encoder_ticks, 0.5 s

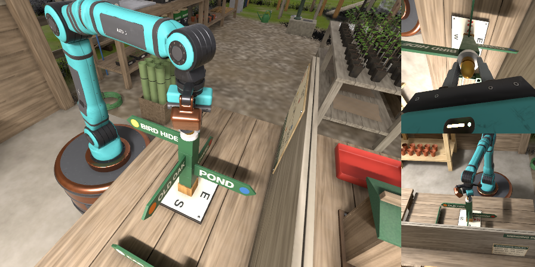R joints -4 5 84 0 91 56, 710 40 333, 0 -1 -100, 79 61 0, 40. Camera 1012 -281 712, -46 57 -68, 75 66 5
2006,2108,3004,2044,3079,2682,40

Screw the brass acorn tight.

2006,2107,3006,2045,3075,1893,40
